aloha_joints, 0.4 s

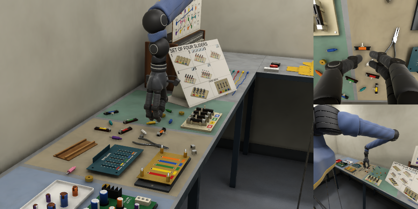R joints 81 61 -109 109 -67 -13 82, 626 -430 933, 0 -2 -100, 59 81 -2, 18, tips 0 -21 177, 15 19 178, -15 20 178. Torso joints 925. Base. Camera 902 998 1465, -18 -93 -32, -98 18 2
[1.422, 1.065, -1.909, 1.896, -1.164, -0.234, 1.430, 0.12, 0.000, -0.021, 0.177, 0.015, 0.019, 0.178, -0.015, 0.020, 0.178, 0.925, 0.000, 0.000, 0.000]

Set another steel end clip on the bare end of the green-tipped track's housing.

[1.372, 0.958, -1.856, 1.730, -1.147, -0.183, 1.604, 0.12, 0.000, -0.021, 0.177, 0.015, 0.019, 0.178, -0.015, 0.019, 0.178, 0.925, 0.000, 0.000, 0.000]
